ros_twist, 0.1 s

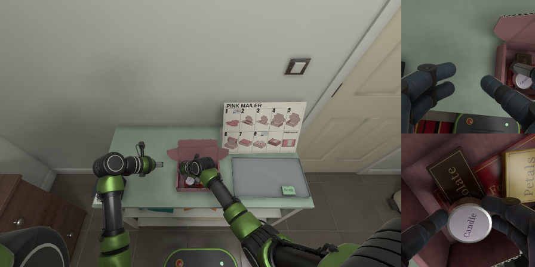R 506 50 55, 7 -3 -100, -39 -92 0, 38, tips 0 -29 145, 12 22 145, -12 30 147. L 490 209 239, 44 1 -90, 2 -100 0, 26, tips 0 22 145, 12 -21 146, -12 -21 147. Base. Head 0 54. Camera 135 1 985, 57 0 -82, 0 -100 0

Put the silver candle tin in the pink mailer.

right_twist: {linear: {x: 0.001, y: 0.005, z: -0.006}, angular: {x: 0.00, y: 0.00, z: 0.00}}
right_gripper: {position: 0.022}
right_thumb: {thumb_x: 0.000, thumb_y: 0.000, thumb_z: 0.000}
right_index: {index_x: 0.000, index_y: 0.000, index_z: 0.000}
right_middle: {middle_x: 0.000, middle_y: 0.000, middle_z: 0.000}
left_twist: {linear: {x: 0.000, y: 0.000, z: 0.000}, angular: {x: 0.00, y: 0.00, z: 0.00}}
left_gripper: {position: 0.025}
left_thumb: {thumb_x: 0.000, thumb_y: 0.000, thumb_z: 0.000}
left_index: {index_x: 0.000, index_y: 0.000, index_z: 0.000}
left_middle: {middle_x: 0.000, middle_y: 0.000, middle_z: 0.000}
cmd_vel: {linear: {x: 0.000, y: 0.000}, angular: {z: 0.00}}
head: {pan: 0.00, tilt: 0.00}
